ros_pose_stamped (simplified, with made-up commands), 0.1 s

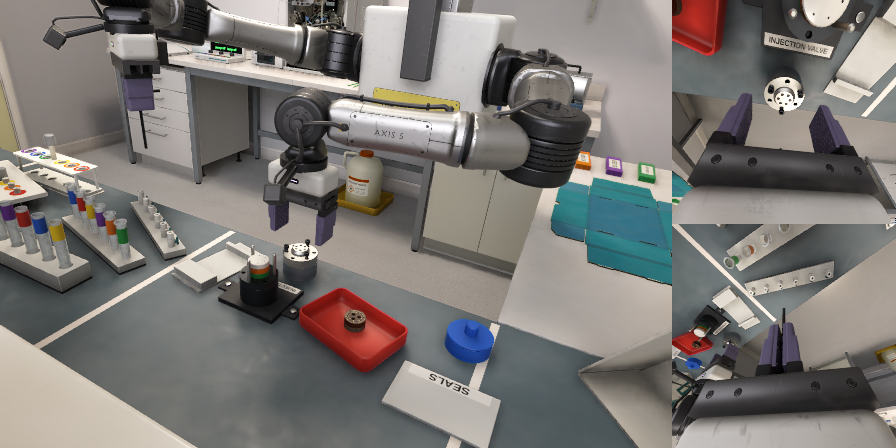R 602 -271 239, 0 0 -100, -44 -90 0, 3. L 552 15 85, 1 0 -100, 4 -100 0, 72. Base. Camera 1070 363 414, -78 -43 -46, -51 86 6
right_pose: {position: {x: 0.6020, y: -0.2706, z: 0.2391}, orientation: {x: -0.974, y: 0.228, z: 0.000, w: 0.002}}
right_gripper: {position: 0.0034}
left_pose: {position: {x: 0.5523, y: 0.0151, z: 0.0845}, orientation: {x: -1.000, y: -0.018, z: -0.003, w: 0.000}}
left_gripper: {position: 0.0722}
base: {forward: 0.0000, left: 0.0000, turn_left: 0.000}

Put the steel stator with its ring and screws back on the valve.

right_pose: {position: {x: 0.6021, y: -0.2704, z: 0.2391}, orientation: {x: -0.974, y: 0.228, z: 0.000, w: 0.002}}
right_gripper: {position: 0.0000}
left_pose: {position: {x: 0.5522, y: 0.0149, z: 0.0821}, orientation: {x: -1.000, y: -0.018, z: -0.002, w: 0.000}}
base: {forward: 0.0000, left: 0.0001, turn_left: 0.000}
